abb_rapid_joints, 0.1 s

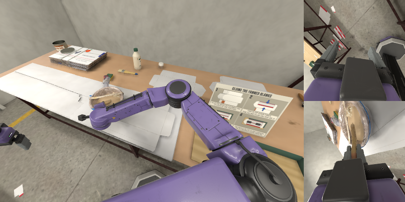R joints 94 -4 73 86 14 83 -17, 564 154 1044, 80 16 -58, -57 -11 -81, 17. L joints 137 92 53 116 -55 -136 69, 406 496 1109, 2 34 -94, -5 -94 -34, 94. Torso joints 832. Base. Head -17 50. Camera 125 -22 1543, 62 -19 -77, -29 -96 0
T_ROB_R: MoveAbsJ [94.2,-3.6,73.1,86.0,14.1,82.9,-16.9], vmax, fine, tool0;
T_ROB_R: g_MoveTo 17.3;
T_ROB_L: MoveAbsJ [137.4,92.3,53.3,116.3,-54.6,-136.3,68.7], vmax, fine, tool0;
T_ROB_L: g_MoveTo 94.0;
Set_torso [831.7];
Set_base [0.0,0.0,0.0];
Set_head [-16.9,49.9];

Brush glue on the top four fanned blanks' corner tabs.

T_ROB_R: MoveAbsJ [94.2,-3.7,72.9,86.1,13.7,82.9,-16.7], vmax, fine, tool0;
T_ROB_R: g_MoveTo 0.1;
Set_base [0.3,0.0,0.0];
